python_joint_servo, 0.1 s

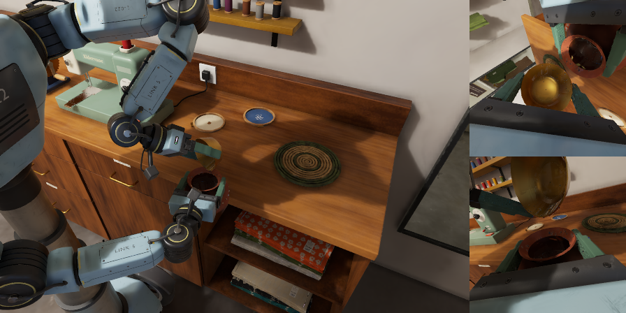R joints 22 -10 -37 60 -83 56 -95, 387 215 125, -5 100 -5, 100 5 0, 90. L joints 103 22 -140 136 35 -102 -159, 395 218 213, 74 40 -54, -67 41 -61, 89. Torso joints 478. Camera 622 -334 742, -20 72 -67, 96 27 0
right.servo_j([0.392, -0.171, -0.646, 1.054, -1.451, 0.973, -1.662])
right.gripper.move(0.090)
left.servo_j([1.795, 0.389, -2.440, 2.375, 0.605, -1.785, -2.780])
left.gripper.move(0.089)
torso.move(0.478)

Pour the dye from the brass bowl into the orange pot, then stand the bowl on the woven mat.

right.servo_j([0.391, -0.169, -0.648, 1.064, -1.453, 0.971, -1.653])
right.gripper.move(0.081)
left.servo_j([1.830, 0.509, -2.384, 2.371, 0.657, -1.671, -2.799])
left.gripper.move(0.079)
torso.move(0.477)
